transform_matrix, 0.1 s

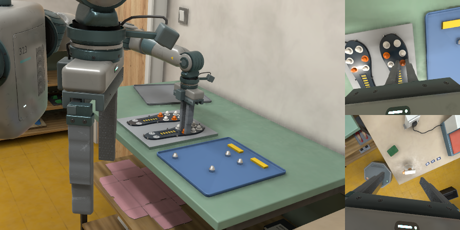R 394 -455 321, 0 0 -100, 0 -100 0, 128. L 520 428 29, 0 0 -100, 57 -82 0, 21. Base. Camera 503 -921 595, -2 93 -36, 100 5 7
right matrix: 1.000 0.000 -0.002 0.394 0.000 -1.000 0.001 -0.455 -0.002 -0.001 -1.000 0.321; gripper: 0.128
left matrix: 0.823 0.569 -0.002 0.520 0.569 -0.823 0.005 0.428 0.001 -0.005 -1.000 0.029; gripper: 0.021
base: 0.000 0.000 0.000

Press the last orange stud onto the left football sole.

left matrix: 0.823 0.568 -0.003 0.520 0.568 -0.823 0.006 0.427 0.001 -0.006 -1.000 0.043
